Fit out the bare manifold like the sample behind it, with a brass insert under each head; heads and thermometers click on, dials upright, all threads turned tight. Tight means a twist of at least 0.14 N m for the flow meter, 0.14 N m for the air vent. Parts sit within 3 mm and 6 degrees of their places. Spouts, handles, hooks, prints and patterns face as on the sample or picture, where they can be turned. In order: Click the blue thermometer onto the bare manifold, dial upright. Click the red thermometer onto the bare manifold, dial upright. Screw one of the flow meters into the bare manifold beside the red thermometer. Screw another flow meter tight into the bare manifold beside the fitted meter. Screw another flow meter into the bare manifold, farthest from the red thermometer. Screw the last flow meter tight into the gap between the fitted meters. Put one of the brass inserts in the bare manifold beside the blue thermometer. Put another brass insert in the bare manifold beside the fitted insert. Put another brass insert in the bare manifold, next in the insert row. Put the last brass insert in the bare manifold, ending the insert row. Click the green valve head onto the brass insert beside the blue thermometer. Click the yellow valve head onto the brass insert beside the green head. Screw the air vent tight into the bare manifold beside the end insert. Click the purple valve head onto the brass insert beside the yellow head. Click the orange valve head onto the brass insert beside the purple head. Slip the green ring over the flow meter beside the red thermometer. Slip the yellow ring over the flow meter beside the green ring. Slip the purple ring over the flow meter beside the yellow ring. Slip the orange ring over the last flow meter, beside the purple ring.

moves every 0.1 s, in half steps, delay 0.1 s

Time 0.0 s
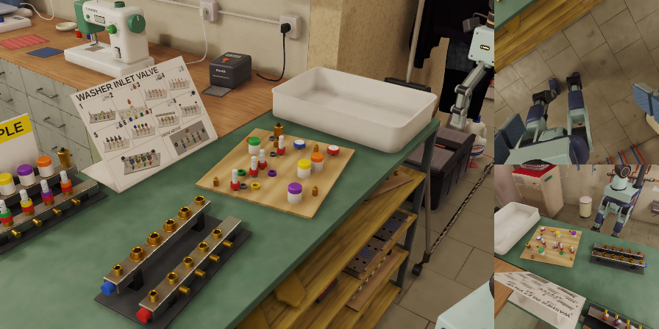C531 R613607466500600501583500556138e612521380

hold
B504499503
B514498511
B528496522
B541495533
B551494541
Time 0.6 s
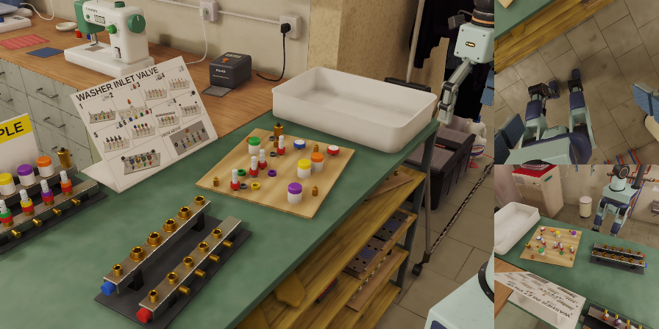C531 R606607473500600501580500560138e610521385

B558494546
B561494548
B559494547
B554494544
B546494537
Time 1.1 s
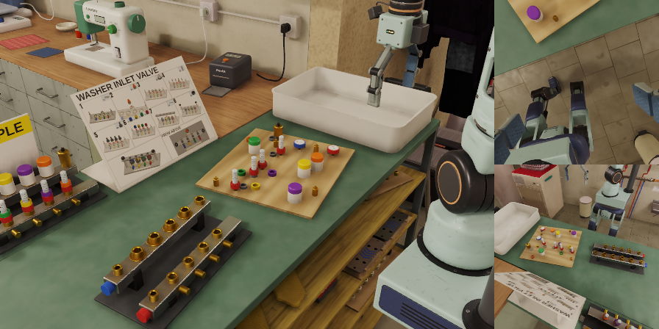C531 R570607499500600501567500574138e589521414

B535496529
B522497519
B509499508
hold
hold
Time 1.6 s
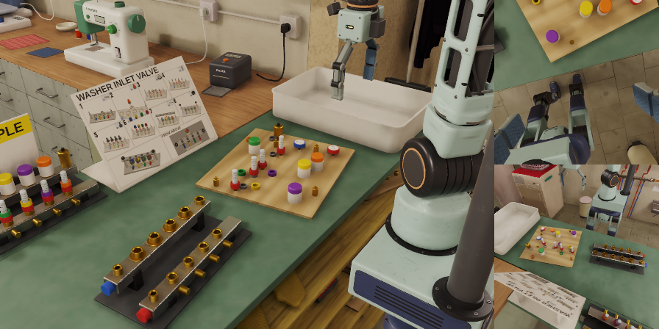C531 R557607506500600500562500578138e582521423

hold
hold
hold
hold
hold
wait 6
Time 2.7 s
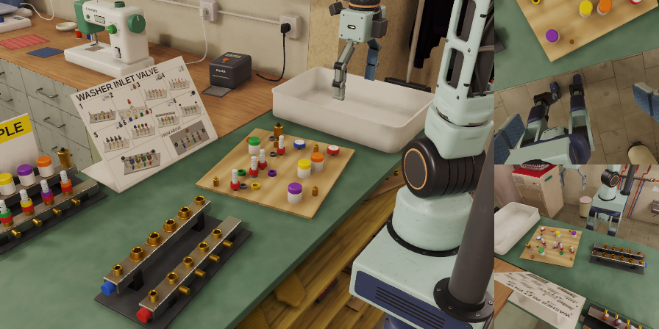C531 R558607506500600501563500578138e582521422

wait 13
R496510514500504500460
R491522533500508500460
R484536554500512500460
R480546568500514500460
R477554577500514500460
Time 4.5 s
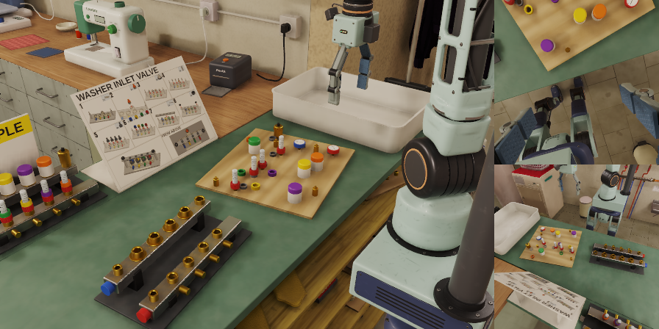C531 R555613514500600500568500573107e580521430

R475558584500514500460
R473562588501514502469
R473560588503514500500
R477558586503516500500
R476560588503516500500
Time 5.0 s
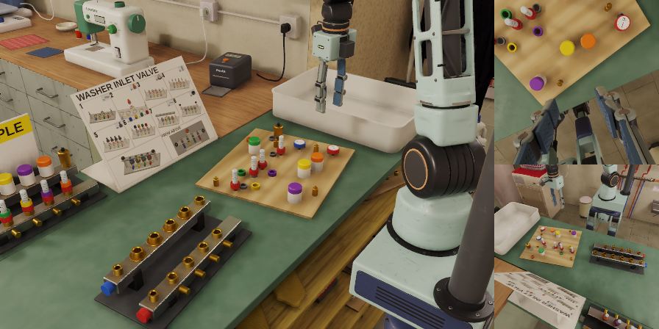C531 R548629537500600499577500564054e574527457

R476560588503514500500
R473560588503514500500
R473560588503516500500
R475560590503516500500
R478562587501514502500
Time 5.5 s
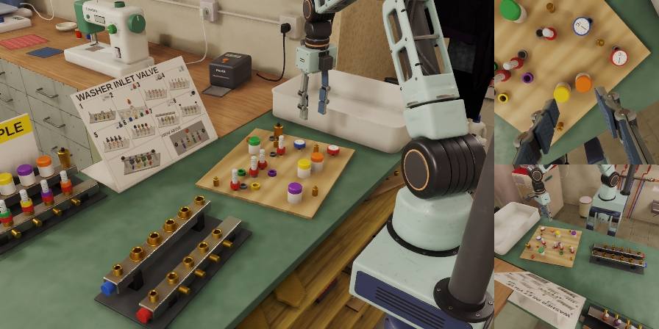C531 R541645561500600499586500551054e566541481

R477564583501514502500
R478564574503516500500
R481562562503516500500
R489550540503512500500
R495536522503508500500
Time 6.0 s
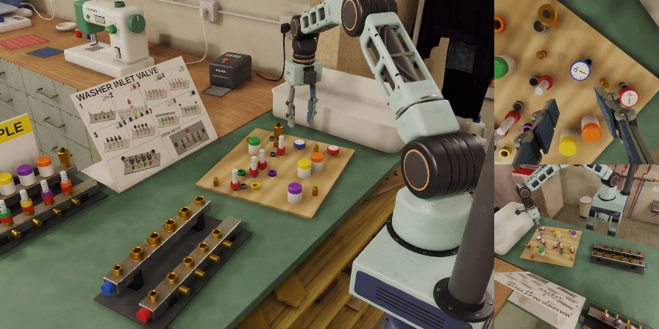C531 R536664581500600499592500538054e559566501

R498518510
hold
hold
hold
R500498500500502500500
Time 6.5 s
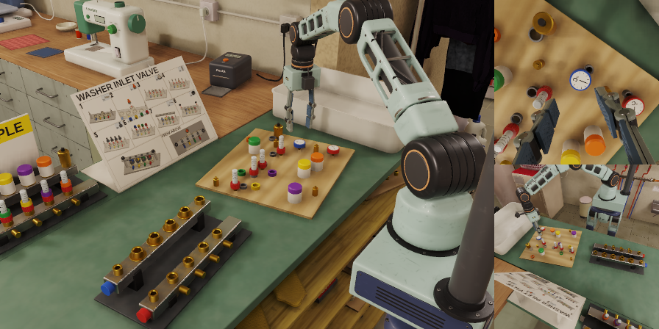C531 R535666582500600500593500537054e559568502

hold
E499509
E497532
E495561
E494582
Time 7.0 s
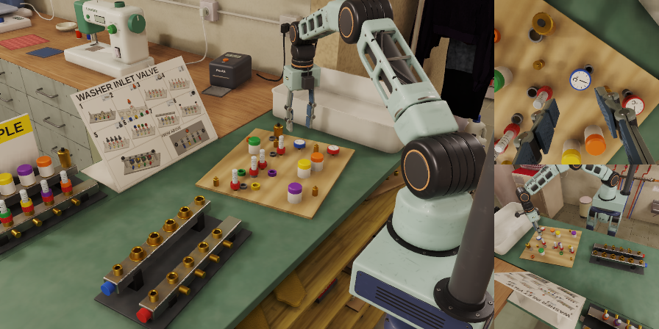C531 R535666582500600500593500536054e559568502

E494583
E495561
hold
hold
hold
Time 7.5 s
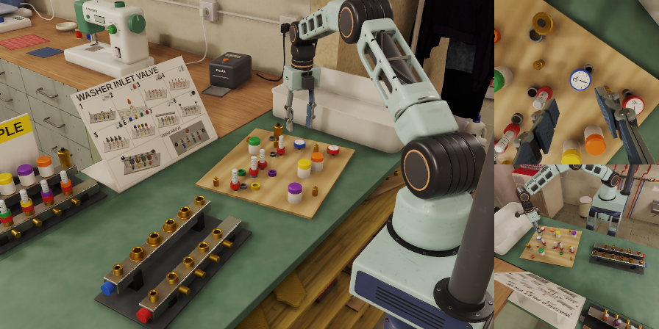C531 R535666582500600500593500536054e559568502

hold
hold
hold
R501514504
R502528509
R503544513
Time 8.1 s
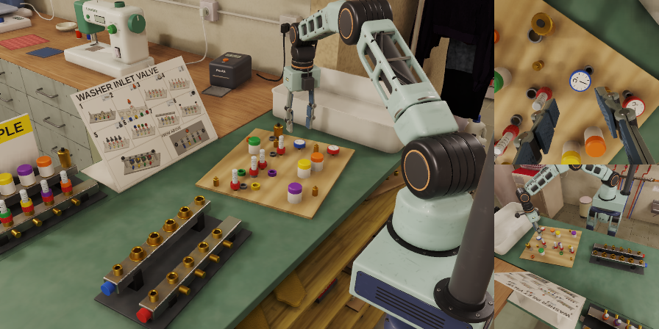C531 R536669583500600500593500536054e558570503

R505552515
R505552515
R504546510
R500536506
R500526503
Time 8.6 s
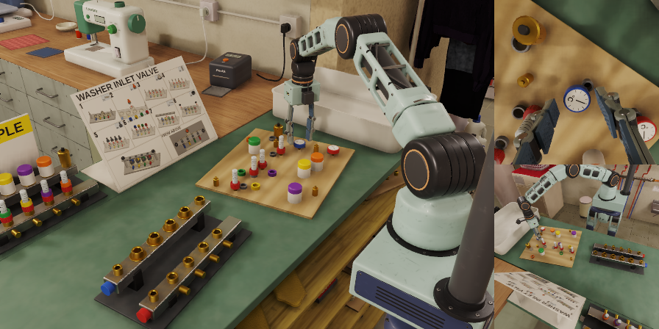C531 R537680586500600500593500536054e558578507

R500512500
R502504499
hold
hold
hold
R500500500500500500460
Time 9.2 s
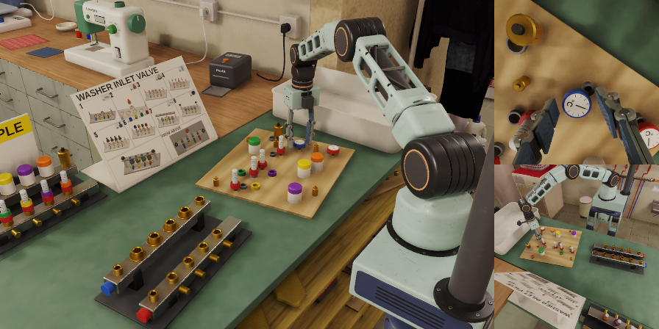C531 R537683586500600500593500536054e558580508

R500500500500500500460
R500500500500500500460
R500500500500500500460
R500500500500500500490
R500500500500500500490
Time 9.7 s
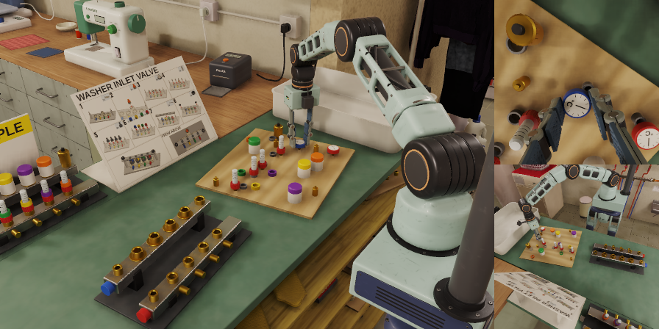C531 R537683586500600500593500536037e558580508

R500498500500500500490
R500482500
R500462500
R500442500
R499432498
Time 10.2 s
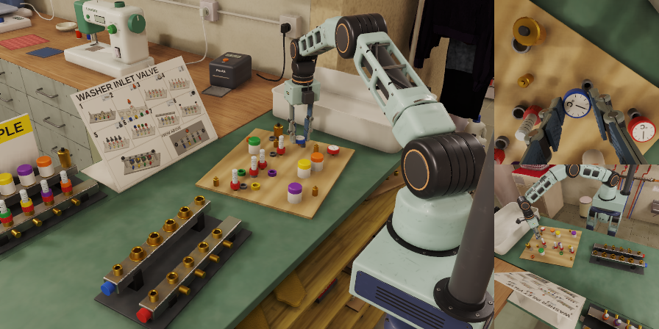C531 R537678586500600500593500536036e558578507

R492432488
R483438475500498500500
R465452451500488500500
R451468431500476500500
R442480418499464498500
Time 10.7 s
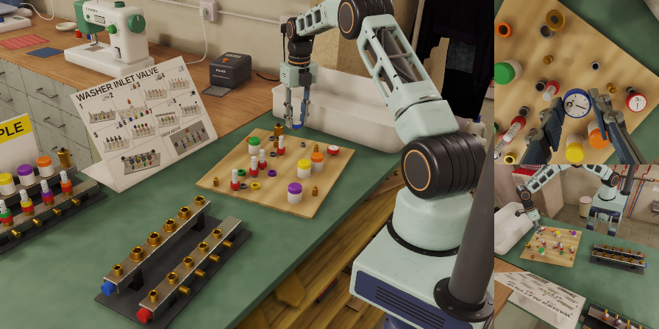C531 R531662578500600501591500542036e558565500

R441488413497456500500
R440492412497454500500
R440492412498454501500
R437492412500454500500
R438492413500454500500
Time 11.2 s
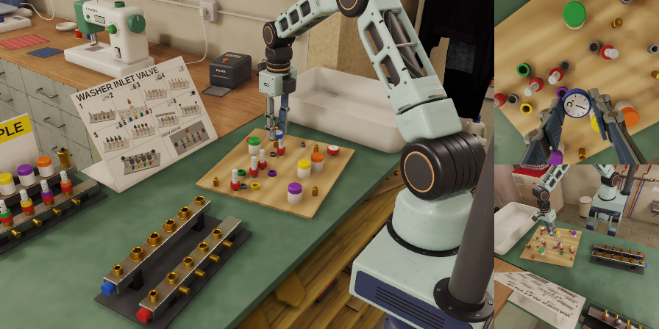C531 R515659555500600501566500575036e554550487

R438492413497454500500
R440492412497452500500
R441494413500452500500e496480471
R440494412500452500500e495482473
R438492413498454501500
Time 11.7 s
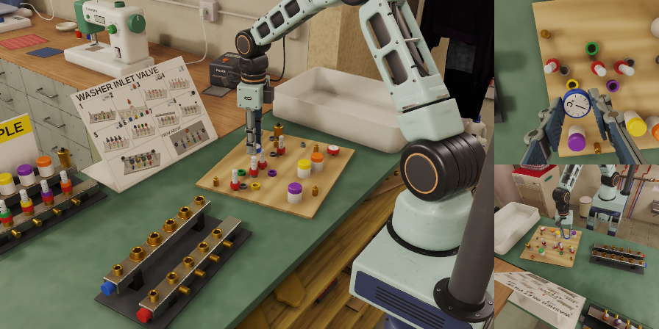C531 R498657530500600501527499596036e551543477

R438492413497454500500
R438492413497454500500
R440494412500454500500
R441494413500454500500
R438492413498454501500
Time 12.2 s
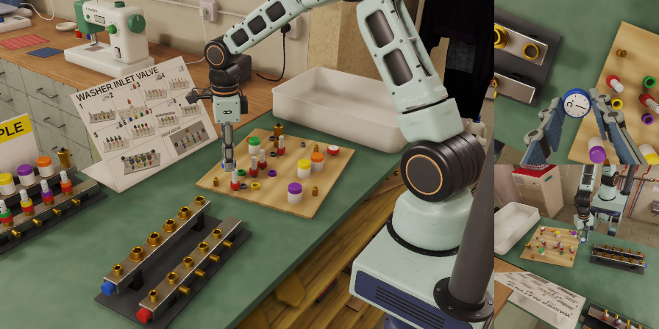C531 R481655506500600501483500598036e547540469

R438492413498454501500
R438494410498452501500
R438494413500452500500
R438492413498454501500
R438494413498454501500
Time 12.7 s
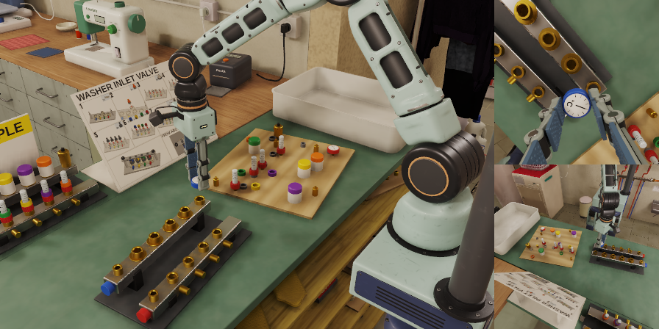C531 R463653480500600500438500578036e538541463

R440494415498454501500
R440494412500452500500
R438492410500452500500
R438492413500454500500
R438494413498454501500
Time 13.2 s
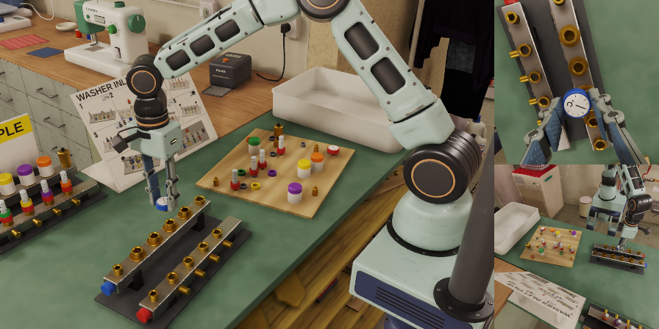C531 R448651458500600500412500548036e529545459

R438498413500454503500
R440500415500452503500
R446506420498454501500
R453514430498454501500
R467522452498462501500
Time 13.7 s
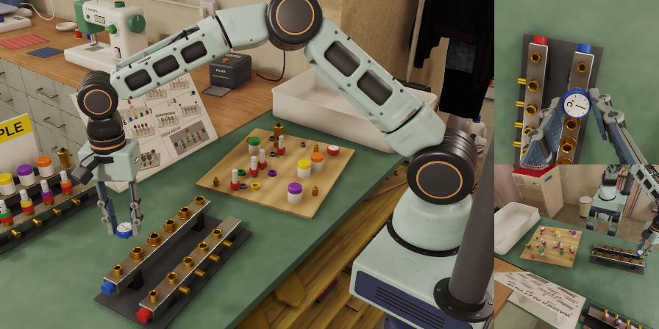C531 R432651435500600500400500505036e516555452

R481524474501472502500
R492516491501484502500
R497504497498494501500
hold
hold
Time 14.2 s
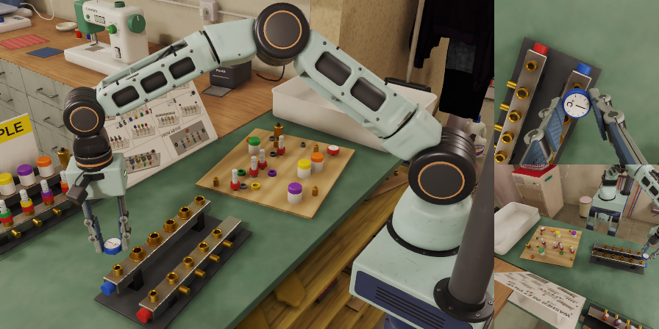C531 R428655430500600500401500487036e511561450

R500514500
R500530500502502499500
R500538500
R498536501
R500530500
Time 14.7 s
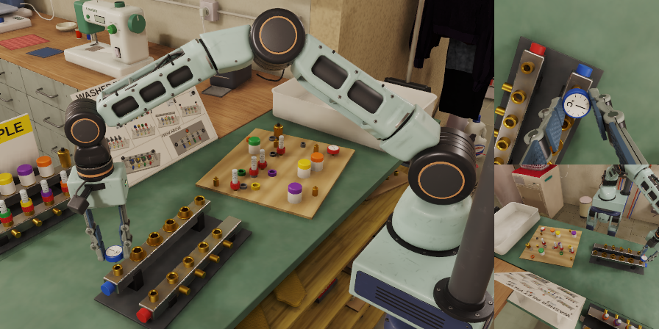C531 R428661430500600500401500488036e509563450

R500524500
R500520500
R501524502
R501530502
R500534503
